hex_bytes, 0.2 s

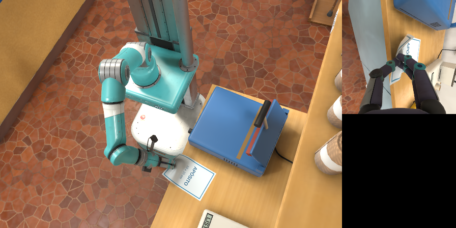R -137 1063 263, 71 71 -4, 67 -68 -30, 0, tips 0 -6 123, 10 3 124, -10 2 124. Camera 1107, -12 91 40, 99 13 0

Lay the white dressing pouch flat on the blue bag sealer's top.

7F687282381D7FA802FFF800800800800800800800800800
